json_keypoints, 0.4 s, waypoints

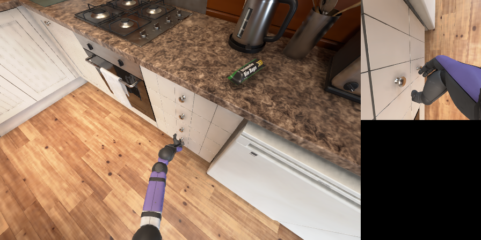R 539 269 66, 74 58 -33, 0 -50 -87, 49, tips 15 17 122, 21 80 123, 4 81 123, -12 81 120, -28 82 106. Base. Head 36 58. Camera 256 40 880, 43 31 -85, 59 -81 0
{"arm": {"points": [449.5, 199.3, 105.2, 538.4, 286.4, 95.7, 538.8, 252.2, 35.8], "thumb": [15.0, 16.5, 121.7], "index": [21.2, 79.9, 123.0], "middle": [4.0, 81.2, 122.8], "ring": [-12.4, 81.2, 119.8], "little": [-27.6, 81.9, 105.9]}, "base": [0.0, 0.0, 0.000], "head": [0.627, 1.013]}

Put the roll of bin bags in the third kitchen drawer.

{"arm": {"points": [516.1, 216.8, 88.5, 604.9, 303.6, 78.1, 605.1, 269.8, 19.1], "thumb": [15.3, 15.3, 122.4], "index": [21.2, 80.2, 123.0], "middle": [4.0, 79.5, 122.8], "ring": [-12.4, 80.9, 119.8], "little": [-28.1, 81.6, 106.6]}, "base": [-0.2, 0.0, 0.000]}
